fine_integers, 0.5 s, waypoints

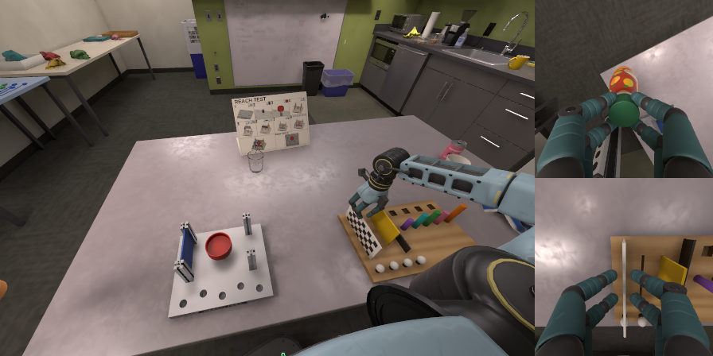R 337 -503 875, 0 0 -100, -26 -97 0, 16, tips 19 -16 131, 19 16 131, -19 16 131, -19 -16 131. L 491 470 1146, 0 0 -100, 74 -67 0, 16, tips 19 16 130, 19 -16 130, -19 -13 130, -19 12 130. Base. Camera 127 -35 1426, 64 -31 -70, -43 -90 0
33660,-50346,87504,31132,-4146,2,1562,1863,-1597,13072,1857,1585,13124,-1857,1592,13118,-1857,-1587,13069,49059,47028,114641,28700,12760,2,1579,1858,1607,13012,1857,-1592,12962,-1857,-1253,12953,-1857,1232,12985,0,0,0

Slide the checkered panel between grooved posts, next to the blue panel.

33628,-50414,84927,31130,-4149,9,1574,1864,-1631,13074,1857,1594,13119,-1857,1580,13119,-1857,-1647,13071,49022,46972,114838,28697,12758,-8,44,1739,-883,11723,2457,2008,10512,-1157,1547,11252,-1157,-1668,11185,-12,22,-3
